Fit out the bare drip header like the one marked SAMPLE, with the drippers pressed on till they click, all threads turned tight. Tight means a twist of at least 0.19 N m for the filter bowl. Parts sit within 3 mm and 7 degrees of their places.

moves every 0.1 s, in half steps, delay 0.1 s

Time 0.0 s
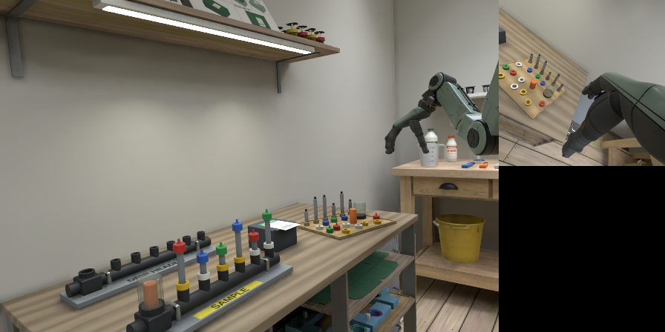C506 R648532592500600500429500570116t519487648i527625649m505626650r484626645e668520502

hold
B500500501
B500500504
B500500509
B500500514
B500500518
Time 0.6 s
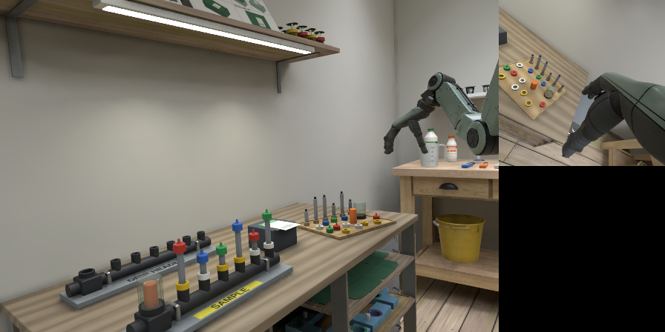C506 R646532592500600500428500570116t519487648i527625649m505626650r484626645e667520502

B500500522
R498500500 B500500527
B500500531
B500500534
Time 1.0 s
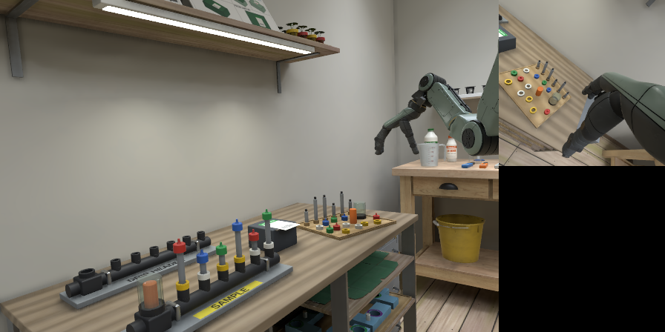C506 R635532590500600500424500565116t519487648i527625649m505626650r484626645e662520501

B500500537
B500500541
B500500545
R498500498 B500500549
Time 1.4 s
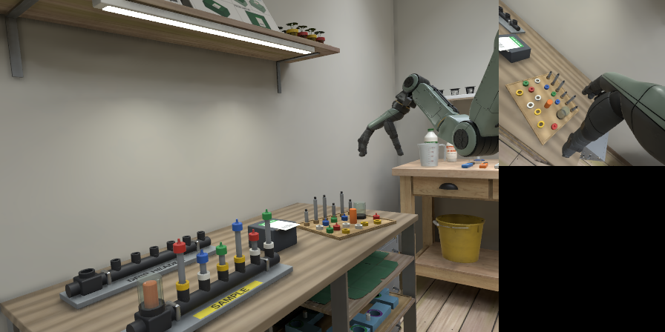C506 R617532584500600500417500555116t519487648i527625649m505626650r484626645e655520499

B500500551
B500500554
B500500557
B500500560
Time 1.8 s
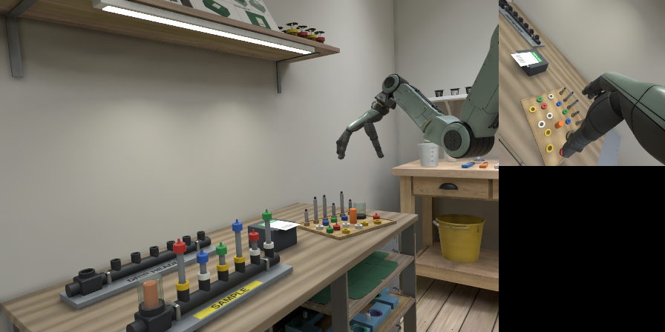C506 R595532572500600500409500541116t519487648i527625649m505626650r484626645e645520494

B500500562
B500500563
B500500565
B500500567
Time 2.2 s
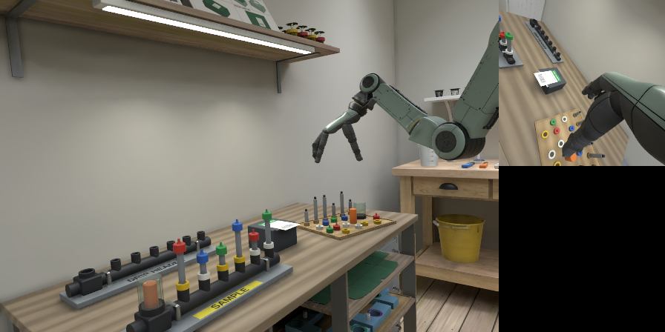C506 R570532553500600500403500523116t519487648i527625649m505626650r484626645e635520487

B500500568
B500500568
B500500569
B500500570
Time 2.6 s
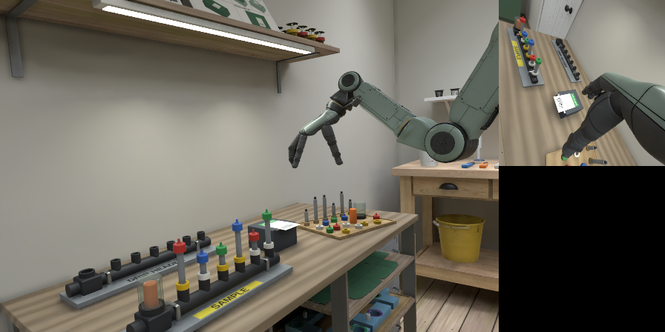C506 R548532528500600500400500502116t519487648i527625649m505626650r484626645e625520476

B500500570
B500500569
B500500569
B500500569
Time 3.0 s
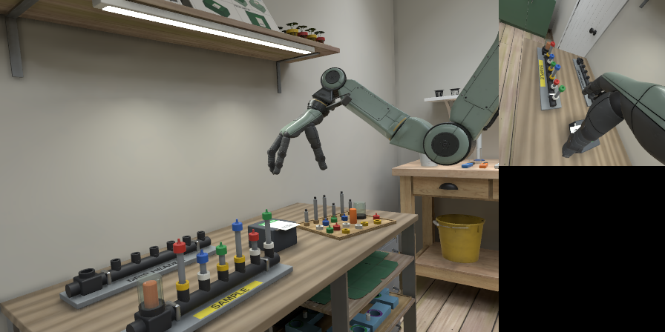C506 R531532498500600500402500481116t519487648i527625649m505626650r484626645e617520464

B500500567
B500500566
B500500564
B500500562
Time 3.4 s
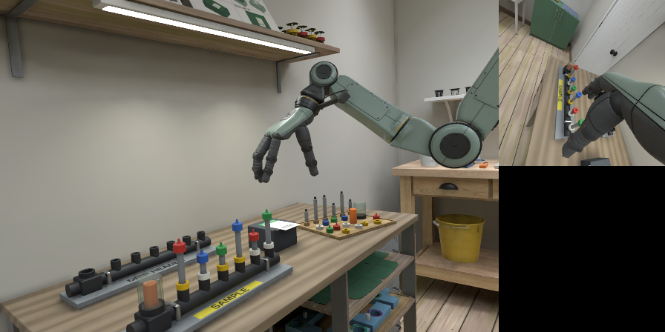C506 R521532465500600500408500461116t519487648i527625649m505626650r484626645e613520450

B500500560
B500500558
B500500556
B500500553
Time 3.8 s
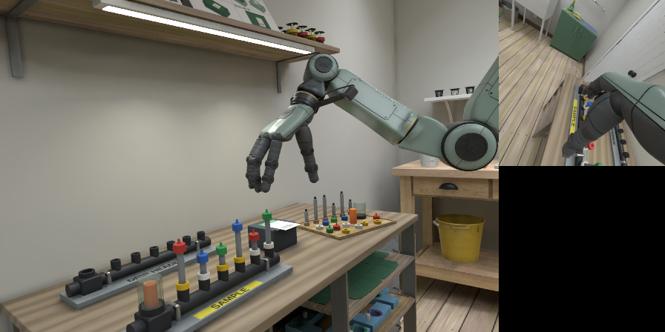C506 R518532435500600500417500444116t519487648i527625649m505626650r484626645e611520438

B500500550
B500500546
B500500543
B500500540
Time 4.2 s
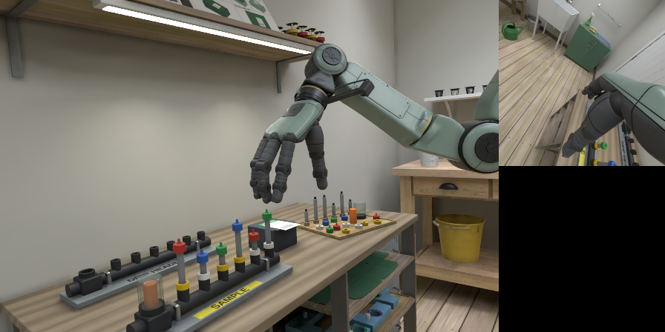C506 R520532410500600500427500432116t519487648i527625649m505626650r484626645e611520427

B500500536
B500500532
R500500502 B500500528
B500500524
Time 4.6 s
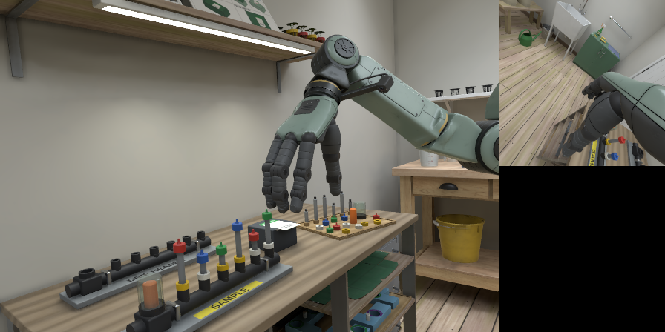C506 R524532392500600500435500424116t519487648i527625649m505626650r484626645e613520420

B500500520
B500500516
R500498502 B500500512
B500500507
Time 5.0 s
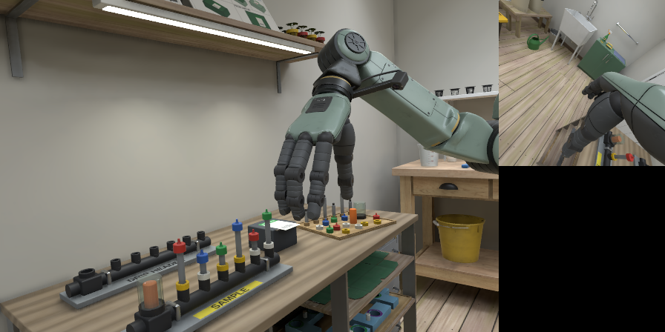C506 R527532382500600500440500420116t519487648i527625649m505626650r484626645e614520415

hold
B501500497
B504500492
B506500486
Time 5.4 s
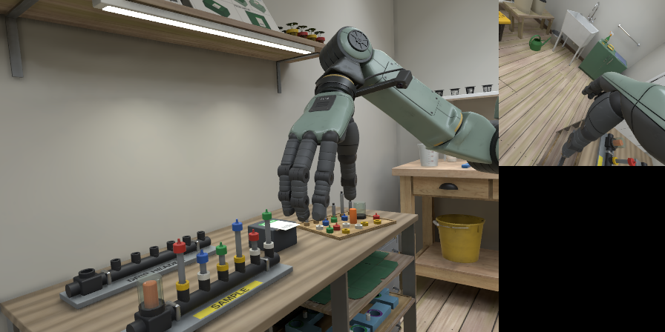C506 R528532381500600500441500419116t519487648i527625649m505626650r484626645e614520415

R498502498 B508500481
B511500476
R500500502 B514500471
B515500466
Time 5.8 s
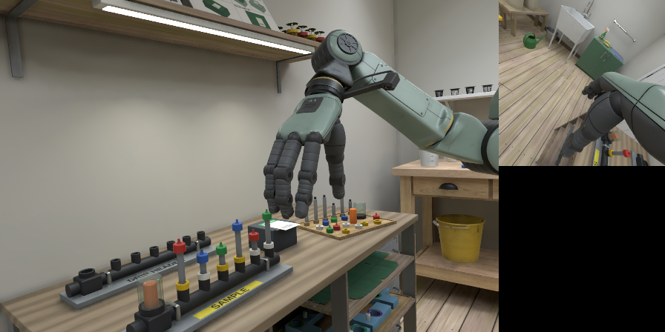C506 R523532386500600500437500422116t519487648i527625649m505626650r484626645e611520415

B517499461
B520499457
R498500502 B522499454
B523499450
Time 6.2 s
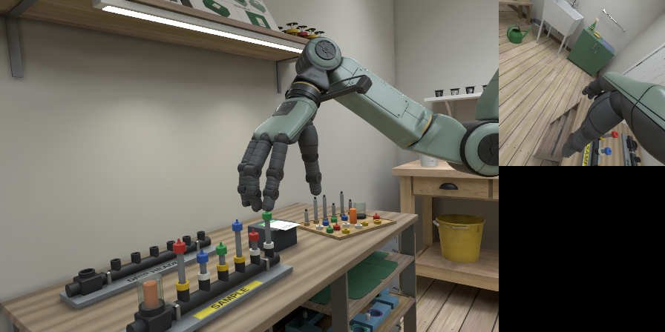C506 R513532400500600500428500430116t519487648i527625649m505626650r484626645e604520418

B525499446
B526499443
B527498440
B529498436
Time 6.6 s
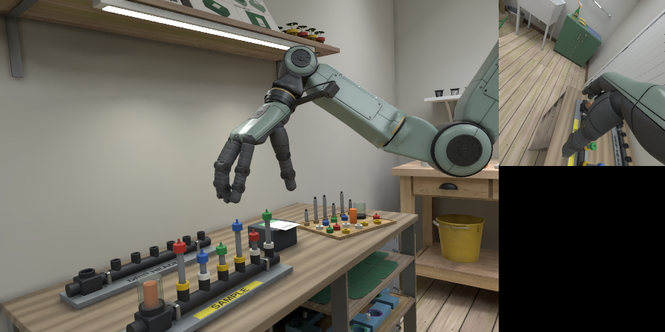C506 R502532419500600500418500443116t519487648i527625649m505626650r484626645e595519422

B530498436
R500500500 B530498435
B531498434
R502500502 B532498433
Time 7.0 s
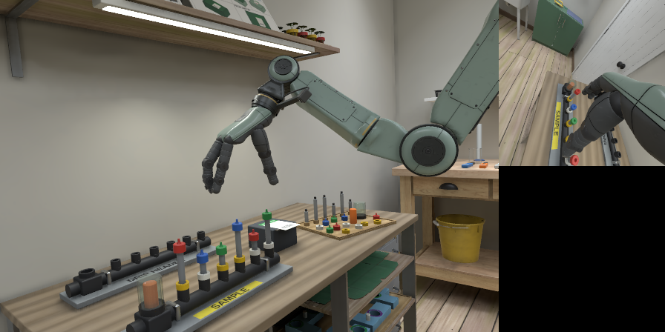C506 R494532445500600500408500461116t519487648i527625649m505626650r484626645e585519429

B532498432
B531498432
B531498432
B531498433
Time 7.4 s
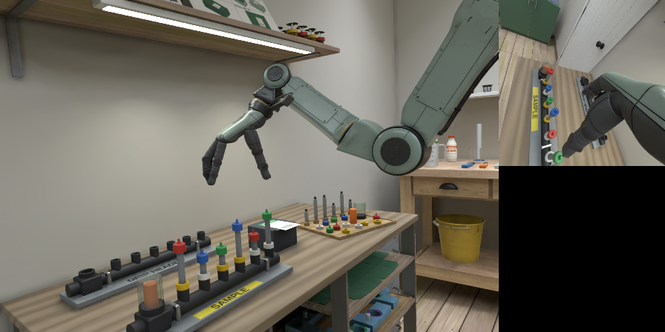C506 R490532473500600500402500481116t519487648i527625649m505626650r484626645e576520438

B530498434
B529498436
B528498439
B527498442
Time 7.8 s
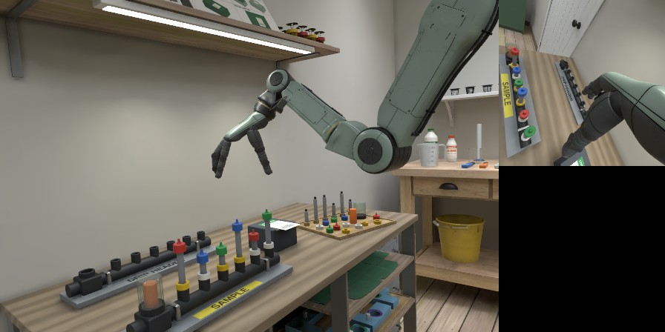C506 R493532501500600500400500502116t519487648i527625649m505626650r484626645e570520449

B526498445
B525498448
B523498451
R498500498 B521498455
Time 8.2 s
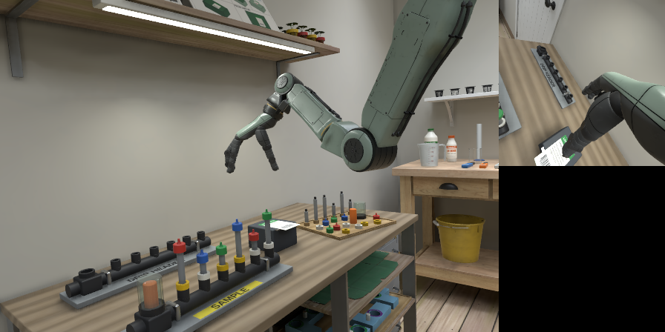C506 R500532524500600500402500520116t519487648i527625649m505626650r484626645e567520459

B519498460
B517499464
B515499469
B513499472
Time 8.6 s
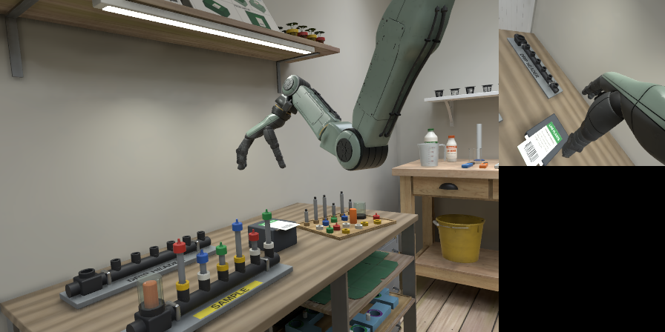C506 R507532540500600500405500532116t519487648i527625649m505626650r484626645e565520467

B510499477
B508499482
R500498498 B505499487
B503499492
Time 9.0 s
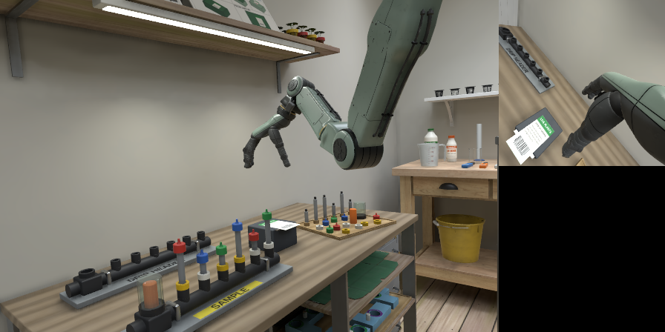C506 R512532548500600500408500539116t519487648i527625649m505626650r484626645e564520471

hold
hold
hold
B500500500
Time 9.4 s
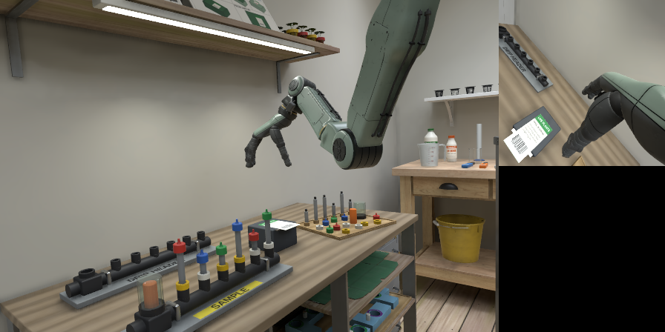C506 R513532549500600500408500540116t519487648i527625649m505626650r484626645e564520472

R500506500e500506500
R500520500e500520500
R500536500e500534500
R500546500e500542498
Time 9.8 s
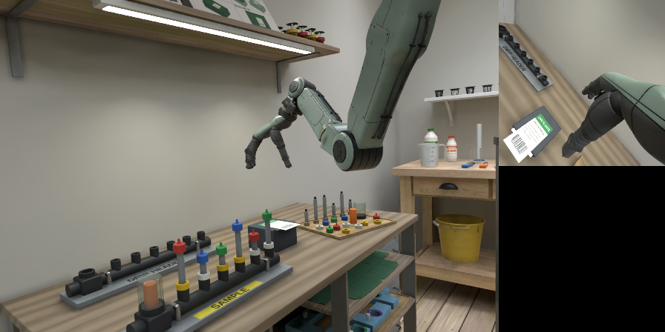C506 R513534549500600500408500540116t519487648i527625649m505626650r484626645e564522472

R500550500e500544496
R500544500e500542498
R500540498e500540500
R500540498e500540500
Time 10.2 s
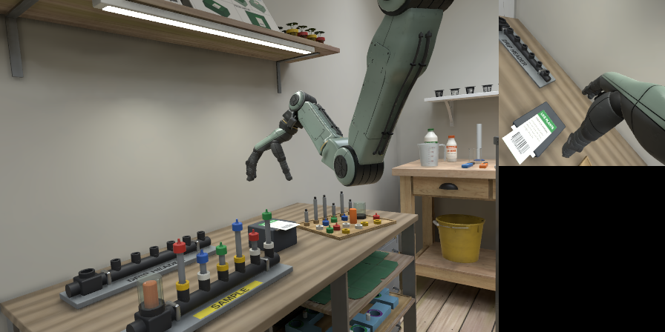C506 R513545549500600500408500540116t519487648i527625649m505626650r484626645e564531471

R500540500e500540500
R500538500e500540502
R500534500e500540502
R500524500e497534506
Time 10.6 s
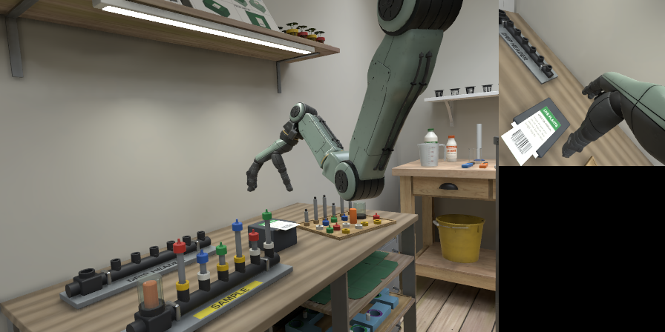C506 R513554549500600500408500540116t519487648i527625649m505626650r484626645e565540471

R500510500
hold
hold
hold
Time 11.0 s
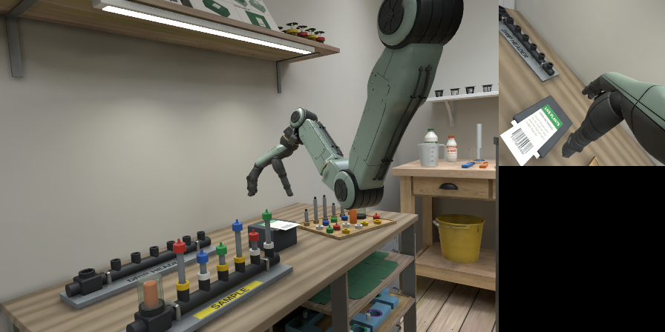C506 R513557549500600500408500540116t519487648i527625649m505626650r484626645e564544472

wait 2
Rr500498500
Ri502500500m501500500r500477500
Ri503500500m502500500r501439484
Rm503500500r502429448
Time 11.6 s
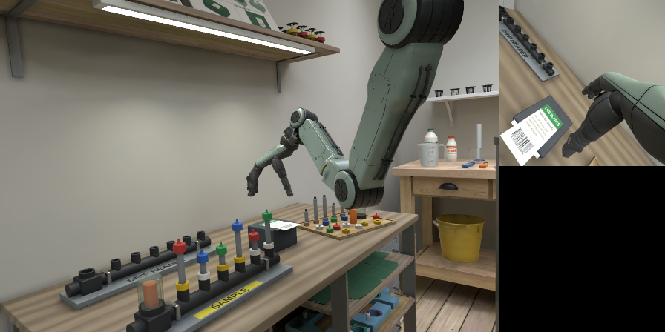C506 R513557549500600500408500540116t519487648i528625649m505626650r484618646e564544472

Rr502454439
Rr502486456
Rr501499484
Rr501500495
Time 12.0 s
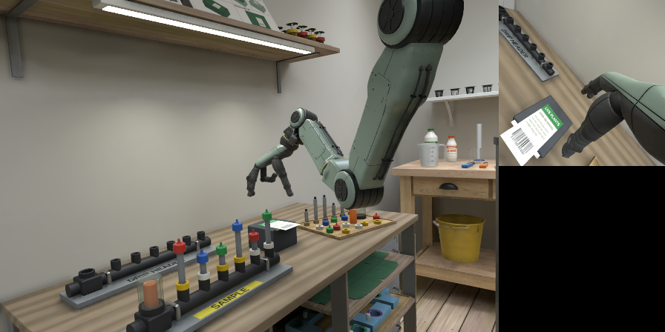C506 R513557549500600500408500540116t519487647i530625649m508626650r486548585e564544472

R502502500t500502501i500496501m500498500
R519504508500502500500t500505501i500492501m500495500
R540506517500504500500t500508501i501490500m500492500
R559508525500506500500t500510501i501490500m500490500
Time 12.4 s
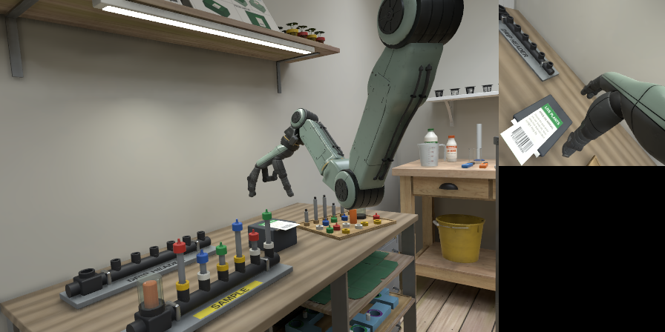C506 R515557550500600500409500541114t520489648i530620650m508623650r487548580e565545472

R573510531500508500500t500509501i500491500m500489500
R579512533500508500500t500506500i500490500m500489500
R581512534500508500500t500504498i500490500m500490500
R581512534500508500500t500503498i500489500m500490500
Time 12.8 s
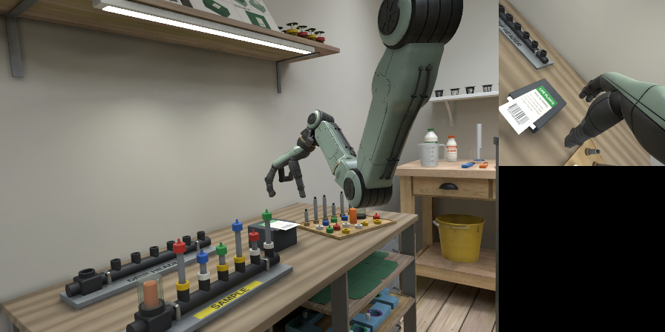C506 R530559556500600500411500546088t520501650i531607650m508610650r487548580e571544473

R581512534500508498500t500506500i500489500m500490500
R580510536500510498500t500509500i500489500m500489500
R580510536500510500500t500511500i500495500m500489500
R581512534500508500500t500511500i500495500m500495500
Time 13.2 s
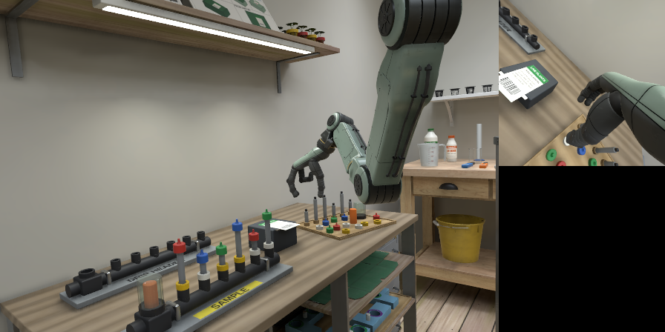C506 R548562564500600500414500551068t520507649i531593650m508597650r487548580e579543476

R581512534502508498500t500511500m500495500
R581510534502508498500t500510500i500497500
R581512534500508498500t500508499i499494499m500493499r500500499
R580512536500510498500t500499500i500499500m500499500r499500500
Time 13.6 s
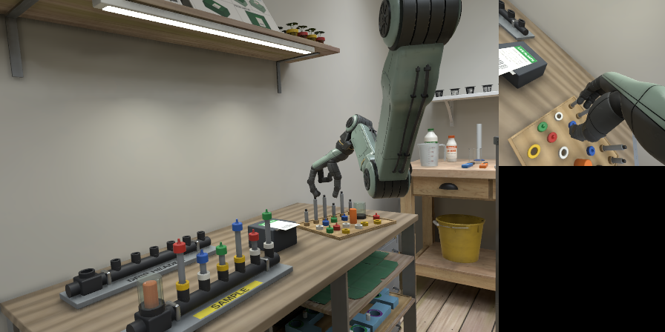C506 R566565572500600500418500557048t520521649i531588650m508589650r487548580e586540480

R579514533500510500500t499500500i500501500
R577520531500508500500t500501500
R569530528502506498500
R546536519502504498500
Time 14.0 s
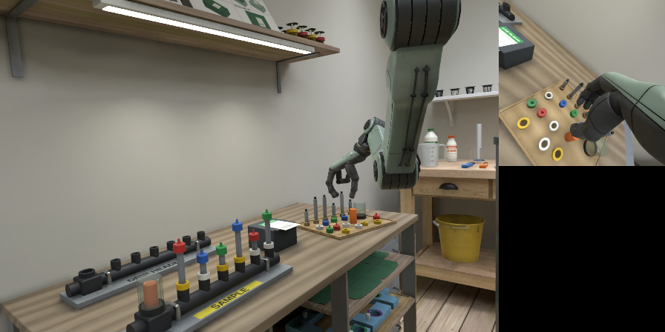C506 R584568580499600499422500562045t519523649i531587650m508587650r486548580e594536485

R521538509
R506524503500502498500
R500508500
hold
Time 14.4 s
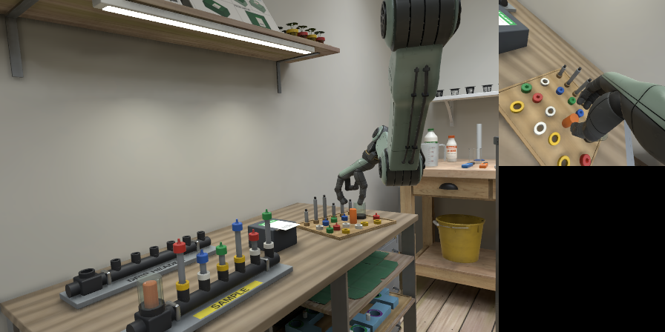C506 R591576582500600499423500564044t520525648i531587650m508587650r486548580e596535486

hold
R502518498502500500500
R504538496
R504540496
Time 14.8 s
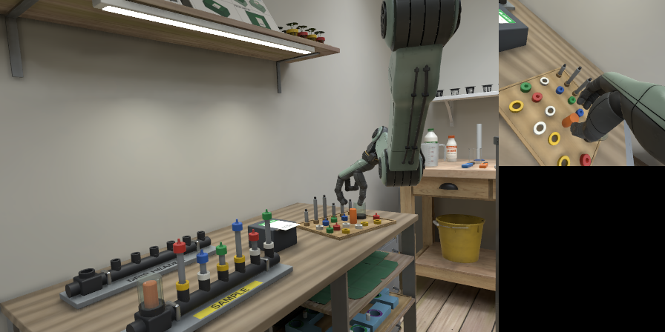C506 R591577583500600500423500564044t520525648i531587650m508587650r486548580e596535485

R502530498
R500516500
hold
hold
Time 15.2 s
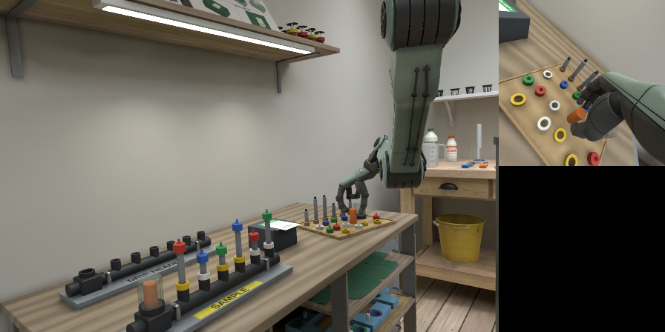C506 R592584582500600500423500564044t520525648i531587650m508587650r486548580e596536484

hold
Rt500501500i500499500m500498500
R500502500t500504500i500495500m500495500
Rt500504500m500495500
Rt500504500i500495500m500495500
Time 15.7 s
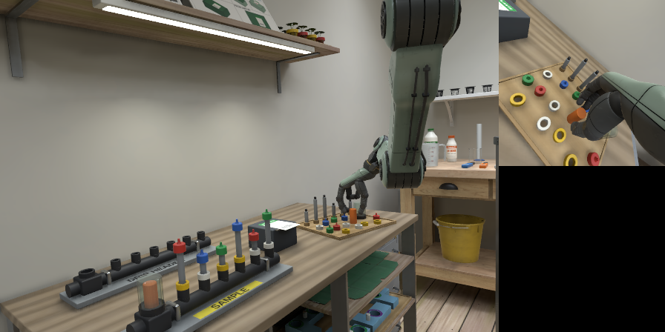C506 R592584582500600500423500564038t520527648i531584650m508584650r486548580e596536484

Rt500503500i500495500m500495500
Rt500503500i500495500m500495500
Rt500503500i500495500m500495500
R500496498t500503500i500495500m500495500
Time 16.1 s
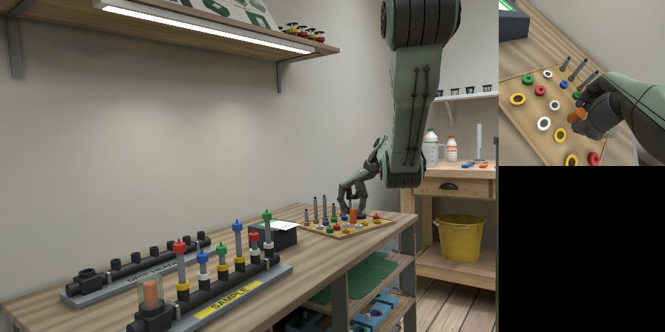C506 R592584582500600500423500564028t520531648i531578650m508578650r486548580e596536484

R500472498t500504500i500495500m500495500
R498444498i500495500m500495500
R487422492t499501500i500495500m500495500
R472414483t500503499i500499499m500499499
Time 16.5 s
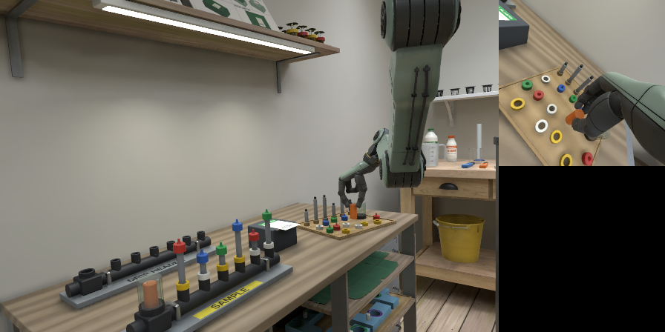C506 R591576582500600501423500564020t520533649i531572650m508572650r486548580e596536484

R447428468t500509498i499497499m500497498r501500497
R425452455t501516496i499495498m500495497r501500496
R412476447t501515496i499493498m500494497
R408492443t501515496i499492497m499492497r500500496
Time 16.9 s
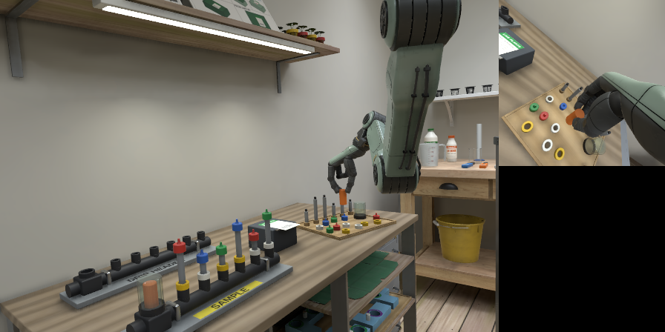C506 R578562574500600501423500564018t520536648i531572650m508572650r487548577e592539482

R408500443
R410500445r500500497
R410500445r500501497
R408500443
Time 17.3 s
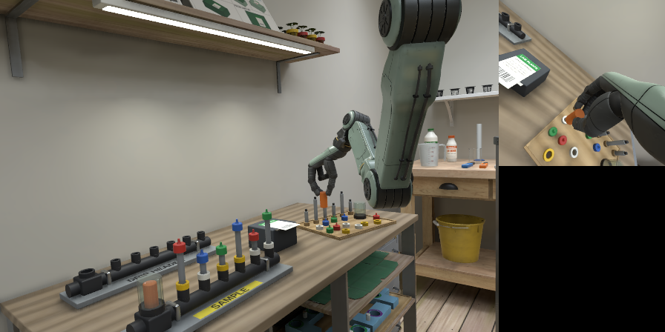C506 R558561561500600501423500564017t520536648i531572650m508571650r487548573e582546472

R408500443r500501497
R410500443
R410498445r500501498
R410498445
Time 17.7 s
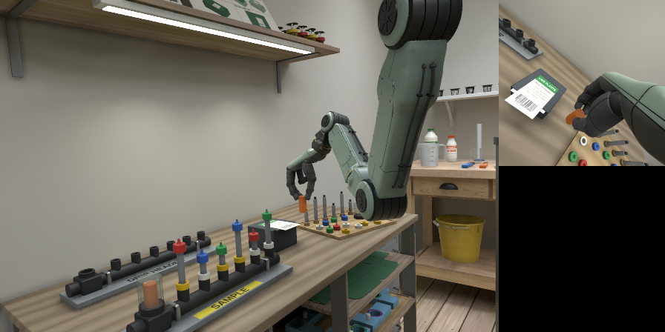C506 R537561549500600501423500564017t520536648i531572650m508571650r487550569e575550462

R410500443r499501498
R410498443
R410498445
R410500445
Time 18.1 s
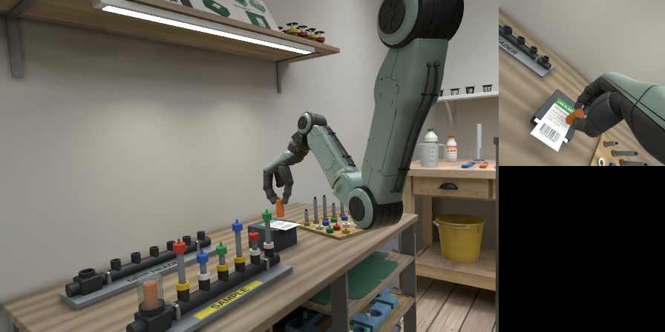C506 R517561536501600501423500564017t520536648i531572650m508571650r486551567e568553455

R408500443
R410498443
R410498445
R410498445
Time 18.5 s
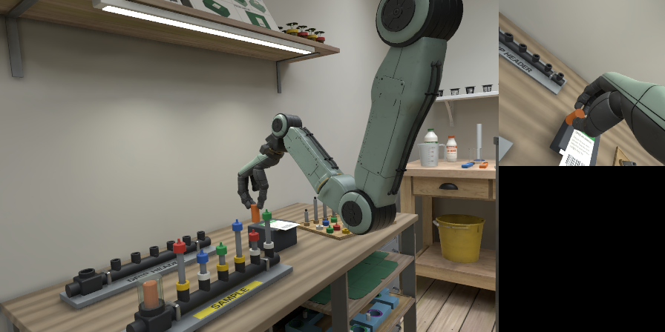C506 R497561523501600500423500564017t520536648i531572650m508571650r486551567e562553450

R410498445
R410498443
R410500443
R408498445
